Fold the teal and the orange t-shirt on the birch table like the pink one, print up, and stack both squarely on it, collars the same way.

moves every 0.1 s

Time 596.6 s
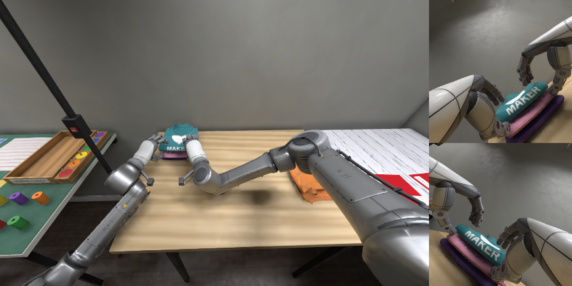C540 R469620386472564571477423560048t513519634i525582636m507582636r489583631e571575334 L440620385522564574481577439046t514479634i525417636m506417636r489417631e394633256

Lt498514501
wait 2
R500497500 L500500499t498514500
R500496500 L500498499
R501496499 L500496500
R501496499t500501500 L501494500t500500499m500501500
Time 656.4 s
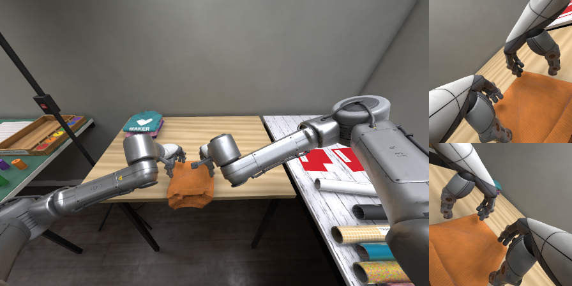C540 R493620359498600506465493594066t512510634i525592636m507592636r488593631e589549334 L461620358501600506470506405066t512490634i525408635m507408635r489408632e378597291

R514485502505499502500e517492494 L511485501506499498500
R516488502505499502500i500502500m500502500r500502500 L513487502505499498500i500498500m500498500r500498500
R516490502505499502500t500499500 L514489502505500499500t500501500
R515492502504500501500t500499500 L513491502504500499500t500501500
R514493502503500501500i500501500 L512493501503499499500t500501500i500499500r500499500
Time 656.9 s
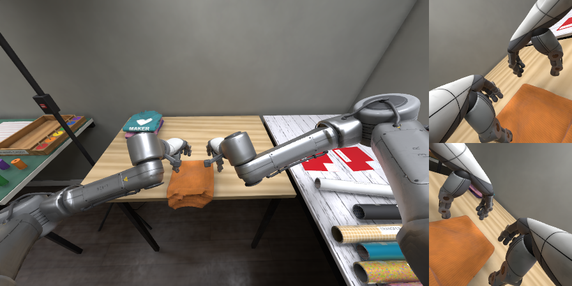C540 R501613361494599515465484592070t512508634i525594636m507594636r488595631e599546330 L468613360504599515471515406070t512492634i525406635m507406635r489406632e382599294

R510495501502500501500 L508495501503499499500
L505497500
hold
hold
hold
hold
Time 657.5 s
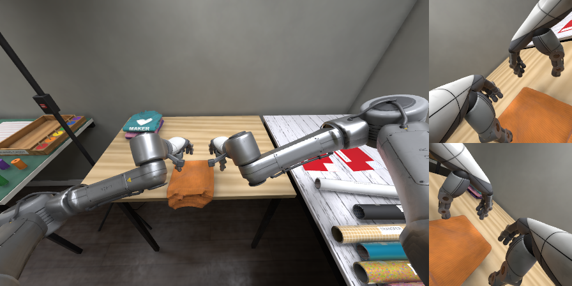C540 R502613362494598516465483592071t512508634i525595636m507594636r488595631e602546329 L470613361505598517472518406070t512492634i525406635m507406635r489405632e384600296

hold
L501499499
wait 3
B495505500
B487513500
B477522500
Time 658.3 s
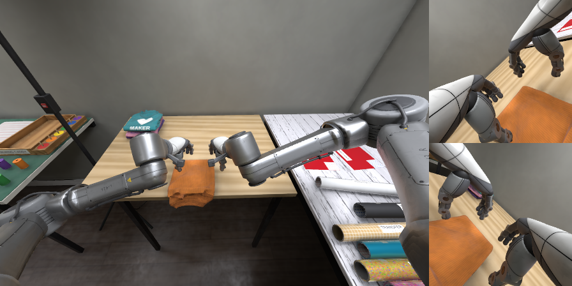C540 R502613361493599516465483592071t512508634i525595636m507594636r488595631e600546327 L470613360504599516472517406071t512492634i525406635m507406635r489405632e383599294

B468530500
B461536499
R499499498 L499499498 B457540499
B455541500
B457539500
